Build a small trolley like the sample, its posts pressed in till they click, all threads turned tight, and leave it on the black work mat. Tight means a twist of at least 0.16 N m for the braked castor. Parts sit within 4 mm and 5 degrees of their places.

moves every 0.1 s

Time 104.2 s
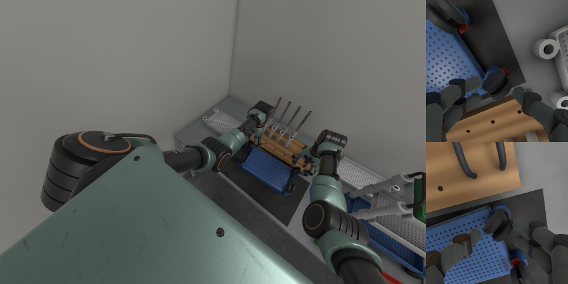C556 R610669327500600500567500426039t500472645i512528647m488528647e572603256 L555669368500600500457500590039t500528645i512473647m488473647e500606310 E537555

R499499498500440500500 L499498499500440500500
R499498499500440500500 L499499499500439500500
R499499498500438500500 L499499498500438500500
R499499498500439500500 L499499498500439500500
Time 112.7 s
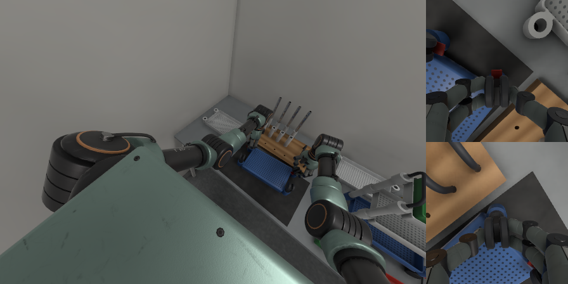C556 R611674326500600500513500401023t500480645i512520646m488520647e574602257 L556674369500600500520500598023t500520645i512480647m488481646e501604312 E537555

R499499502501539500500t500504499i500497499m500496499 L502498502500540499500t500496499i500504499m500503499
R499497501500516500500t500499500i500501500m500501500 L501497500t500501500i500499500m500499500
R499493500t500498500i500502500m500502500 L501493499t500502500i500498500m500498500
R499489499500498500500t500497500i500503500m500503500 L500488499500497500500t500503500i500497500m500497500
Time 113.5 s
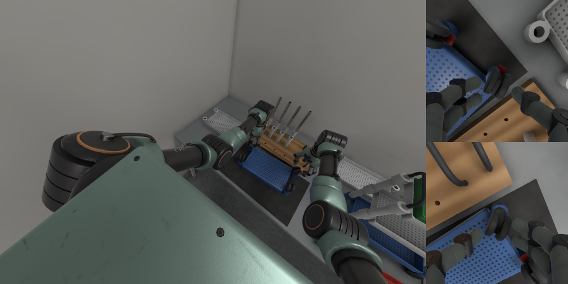C556 R610669327500600500548500412037t500473645i512527647m488527646e573603256 L556669369500600500483500599038t500527646i512472647m488473646e501604311 E537555

R499499499500439500500 L499499499500439500500
R499499499500440500500t500499500 L499499499500440500500
R499499498500440500500 L499498499500440500500
R499499498500439500500 L499498498500439500500
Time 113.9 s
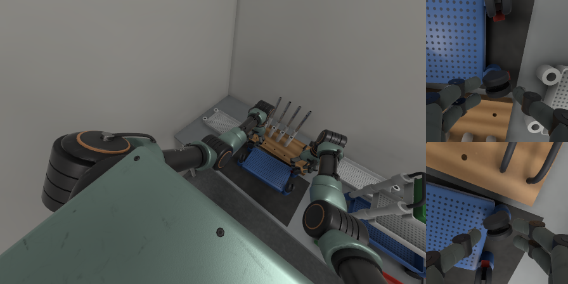C556 R610669327500600500598500478039t500472645i512527647m488528646e572603257 L556669369500600500415500552039t500528646i512472646m488472646e501604311 E537555

R500499498500440500500 L499499498500439500500
R500499498500439500500 L499499498500439500500
R500498498501440500500 L499499499500440500500
R499498498500440500500 L500499499500440500500
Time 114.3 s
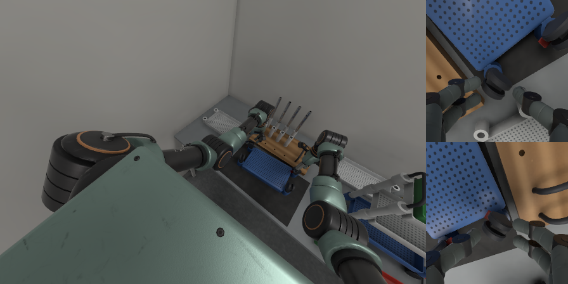C556 R610669326500600500581500559039t500471645i512527647m488528646e572603256 L556669369500600500404500471039t500528646i512472646m488472646e501604311 E537555

R499499498500439500500 L500499499500439499500
R499501499500438500500 L499500498500438499500
R500502499500447500500 L499501498500447500500
R500501499500468500500 L499501499500468500500
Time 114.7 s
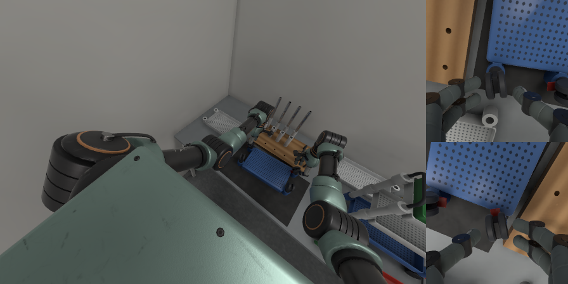C556 R610669326500600500522500598039t500471645i512527647m488528646e573603256 L556669368500600500448500415039t500528646i512472646m488472646e501604311 E537555

hold
R499498498500498500500 L499499499
R499498498 L499498499500500500500
hold
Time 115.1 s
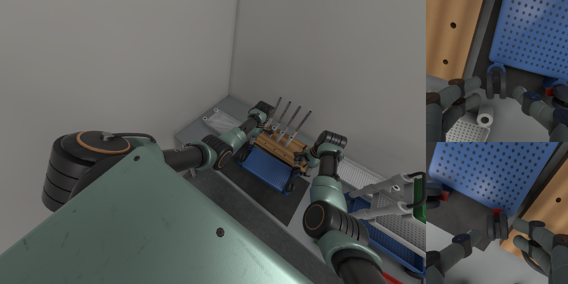C556 R610669326500600500511500599039t500471645i512527647m488528646e572603256 L556670369500600500457500410039t500528646i512472646m488472646e501604311 E537555

R499501499t500505500i500495500m500496500 L499500499500499500500t500495500i500504500m500505500
R499506499500499500500 L500506499500495500500
R499510498500497500500i500495500m500496500 L500510499500492500500t500495500i500504500
R500510498t500505500i500495500m500496500 L499510499t500495500i500504500m500505500
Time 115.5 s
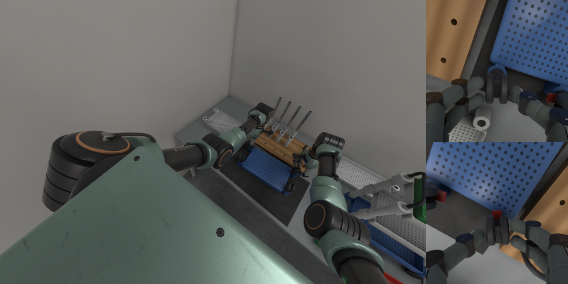C556 R610673326500600500508500600030t500476645i512523647m488524646e573602256 L557673369500600500464500407030t500523646i512476646m488477646e501604311 E537555

R500507499t500505500i500495500m500496500 L499507499t500495500i500504500m500504500
Ri500499500m500496500 L499503499t500495500i500504500m500504500
R499501499500507500500t500499500i500501500m500496500 L499501499500507500500t500500499i500504500m500499500
R499500500500529500500t500501499i500498499m500500501 L500500501500528500500t500498499i500501500m500501500
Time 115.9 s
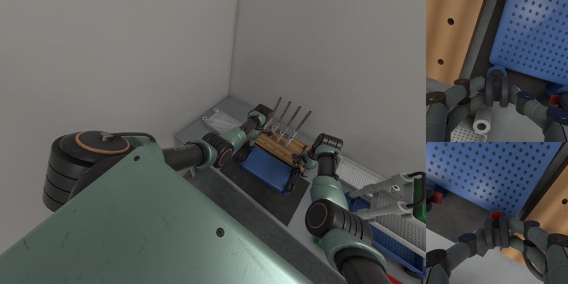C556 R611674327500600500516500599026t500478646i512522647m488521647e574601257 L557674369500600500457500410026t500521646i512478647m488479647e502603312 E537555

R500500502500549500500t500507498i500494498m500496499 L501500502500548500500t500492498i500505499m500505499
R501500502500558500500t500513496i500490497m500492497 L502500502500558500500t500487495i500508497m500510497
R502499502500561500500t500515495i500489497m500488496 L502499502501561500500t500484495i500510497m500510497
R503499502500561500500 L503499502500561500500
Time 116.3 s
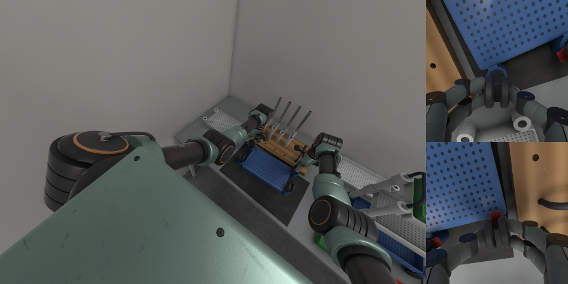C556 R611674328500600500576500565023t500480645i512519646m488522647e575599259 L557674370500600500409500458023t500520645i512479646m488481646e503601314 E537555

R503499501500562500500 L504499501500562500500i500510497
R503499500500561499500 L504499500500562499500m500510497
R503499499500562500500 L503499499500562499500
R503499498500561500500 L503499498500560500500
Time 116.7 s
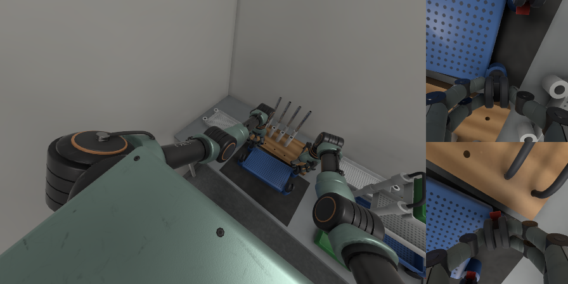C556 R613674329500600500599500485023t500480645i512519646m488521647e577596260 L559674370500600500409500542023t500520645i512479646m488480646e504598315 E537555

R503499497500561500500 L504499497500560500500
R503499496500561500500 L503499496500561499500
R502499496500561500500 L502499495500562499500
R501499495500561500500 L501499494500562500500
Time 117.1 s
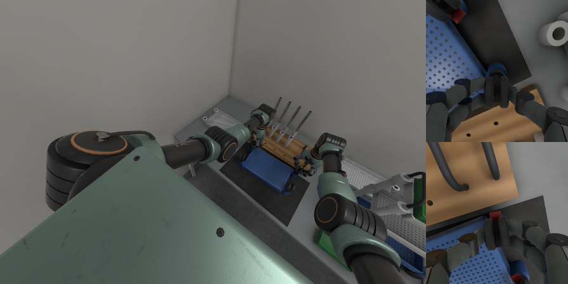C556 R614674328500600500544500410023t500480645i512519646m488522647e578596259 L560674369500600500482500598023t500520645i512479646m488480646e504598315 E537555

R501499495500561499500 L501499493500562500500
R500498495500548500500t500507498i500495499m500494498 L500499494500547500500t500493498i500505499m500505499
R499498497500525500500t500499500i500499500m500499500 L500498495500525499500t500499500i500500501m500500501
R499495498t500498500i500501500m500501500 L500495496t500501500i500498500m500498500
